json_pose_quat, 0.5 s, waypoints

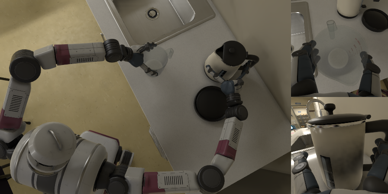R 754 -547 125, 93 37 -6, 37 -93 0, 126, tips 0 -92 134, 23 91 135, 0 90 135, -23 90 136. L 671 -206 119, 31 -65 -70, -90 -44 0, 113, tips 0 67 147, 23 -68 148, 0 -64 147, -23 -62 148. Camera 288 -296 1135, 20 6 -98, 31 -95 0
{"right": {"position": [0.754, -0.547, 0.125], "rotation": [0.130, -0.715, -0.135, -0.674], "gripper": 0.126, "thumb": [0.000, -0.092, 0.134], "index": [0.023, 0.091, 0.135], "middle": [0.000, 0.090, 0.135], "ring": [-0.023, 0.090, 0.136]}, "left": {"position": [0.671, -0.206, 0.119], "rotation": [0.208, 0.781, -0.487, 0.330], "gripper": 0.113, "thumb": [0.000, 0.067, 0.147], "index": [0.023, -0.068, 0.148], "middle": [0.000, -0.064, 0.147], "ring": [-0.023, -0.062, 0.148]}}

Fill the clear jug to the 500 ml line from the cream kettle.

{"right": {"position": [0.770, -0.541, 0.130], "rotation": [0.152, -0.698, -0.155, -0.682], "middle": [0.000, 0.091, 0.135]}, "left": {"position": [0.670, -0.240, 0.129], "rotation": [0.213, 0.777, -0.489, 0.335], "gripper": 0.096, "thumb": [0.000, 0.056, 0.148], "index": [0.023, -0.060, 0.149], "middle": [0.000, -0.054, 0.148], "ring": [-0.023, -0.055, 0.148]}}
